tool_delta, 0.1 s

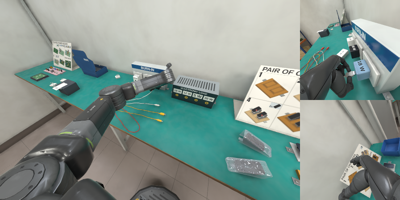R 484 74 204, 1 24 97, 98 19 -6, 96, tips 15 -12 123, 21 106 124, 4 106 125, -13 107 122, -28 104 102. L 10 449 618, 11 90 42, 93 5 -36, 3, tips 13 -34 106, 18 -59 109, 6 -45 63, -10 -43 56, -22 -42 51. Base. Head 28 37. Camera 506, -4 68 73, 100 6 0

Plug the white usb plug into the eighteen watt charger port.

R500500500 L503501500501501499497t504487493i503516489m500500500r500500500l500500500 B500500500
